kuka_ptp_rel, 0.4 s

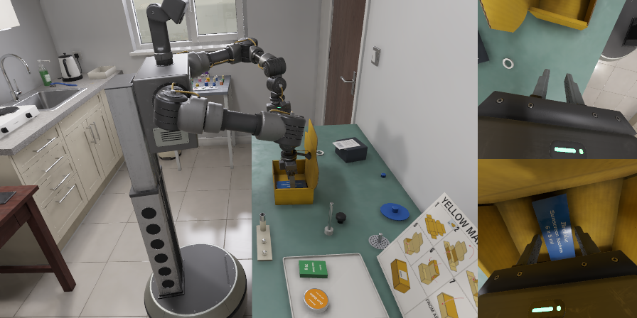R joints 75 7 -104 81 -71 -17 171, 514 -67 32, 8 -1 -100, -13 -99 0, 66. L joints 96 26 -103 104 -72 0 67, 524 156 198, 7 -10 -99, -98 18 -9, 30. Torso joints 810. Base. Camera 169 -1180 829, 9 86 -50, 99 -14 -7

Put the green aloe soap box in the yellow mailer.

R: PTP_REL {A1 11.08, A2 7.87, A3 -1.45, A4 17.49, A5 -0.54, A6 5.84, A7 -6.96}
L: PTP_REL {A1 0.17, A2 -0.27, A3 0.07, A4 -0.16, A5 -0.18, A6 0.21, A7 0.14}
SET_torso({t1 -1.6})
